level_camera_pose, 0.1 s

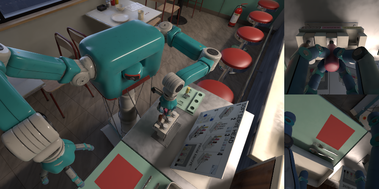R -200 500 116, 0 100 0, 75 0 66, 126, tips 0 -73 123, 72 0 123, 0 72 123, -72 0 123. L 150 658 411, 2 100 -1, -13 1 99, 14, tips 0 13 122, 13 0 121, 0 -15 123, -15 0 122. Base. Camera 1699, 3 79 62, 100 -4 0
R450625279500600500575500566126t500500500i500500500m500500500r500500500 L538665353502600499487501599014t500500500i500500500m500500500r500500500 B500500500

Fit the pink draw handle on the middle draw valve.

L538665353502600499487501599000t500489494i487500494m501517490r515500491
